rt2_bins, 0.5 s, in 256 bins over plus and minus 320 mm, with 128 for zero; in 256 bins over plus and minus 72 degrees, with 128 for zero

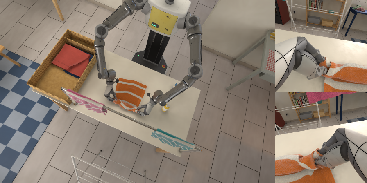R 798 -105 836, 18 65 -74, 94 -33 -6, 0, tips 17 43 135, 25 54 136, 8 55 135, -11 51 131. L 797 122 836, 19 -64 -74, -94 -34 6, 1, tips 17 -42 134, 25 -59 136, 8 -60 137, -11 -58 131. Base. Camera 1163 120 2218, -35 -5 -93, -40 91 10

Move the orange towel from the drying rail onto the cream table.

0 128 128 128 128 128 128 254 128 128 128 128 128 128 128 128 128 128 128 128 128 128 128 128 128 128 221 128 128 128 128 127 128 127 127 127 128 126 128 128 128 128
